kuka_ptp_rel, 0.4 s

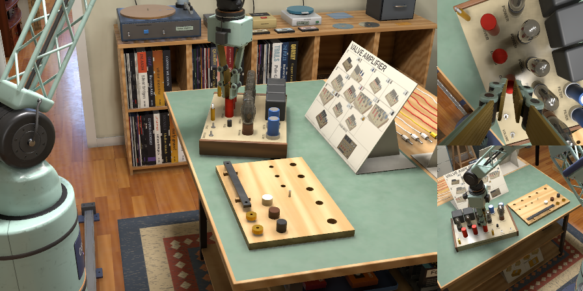R joints -33 30 105 0 45 -13, 641 402 141, 0 0 -100, 72 -70 0, 13. Torso joints 33. Camera 233 -1270 809, 19 87 -45, 98 -22 0

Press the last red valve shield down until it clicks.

PTP_REL {A1 -0.02, A2 -0.17, A3 -0.12, A4 0.00, A5 0.27, A6 0.02}
